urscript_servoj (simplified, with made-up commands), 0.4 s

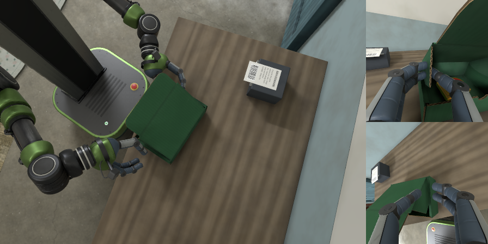R joints 13 -2 112 69 -84 78, 554 -157 170, 57 35 -74, 4 -91 -41, 21, tips 0 -20 145, 12 18 146, -12 18 146. L joints -3 -20 96 97 -48 -12, 520 97 107, 98 -19 -8, -19 -98 -1, 0, tips 0 9 144, 12 -6 145, -12 -7 146. Torso joints 664. Base. Camera 695 -127 929, -12 16 -98, 82 57 -1
right: servoj([0.2232, -0.0405, 1.9495, 1.2003, -1.4727, 1.3667])
right: rq_move(213)
right: set_thumb([0.000, -0.020, 0.145])
right: set_index([0.012, 0.018, 0.146])
right: set_middle([-0.012, 0.018, 0.146])
left: servoj([-0.0548, -0.3433, 1.6841, 1.6927, -0.8379, -0.2062])
left: rq_move(255)
left: set_thumb([0.000, 0.009, 0.144])
left: set_index([0.012, -0.006, 0.145])
left: set_middle([-0.012, -0.007, 0.146])
set_torso([0.664])
set_base([0.000, 0.000, 0.0000])

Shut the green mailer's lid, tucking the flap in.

right: servoj([0.0781, 0.2698, 1.6162, 1.2672, -1.5625, 1.6605])
right: rq_move(212)
right: set_thumb([0.000, -0.019, 0.146])
right: set_index([0.012, 0.019, 0.146])
left: servoj([-0.0547, -0.3400, 1.6795, 1.6890, -0.8435, -0.2027])
left: set_thumb([0.000, -0.003, 0.139])
left: set_index([0.012, 0.005, 0.140])
left: set_middle([-0.012, 0.003, 0.142])
set_base([0.000, 0.000, 0.0002])
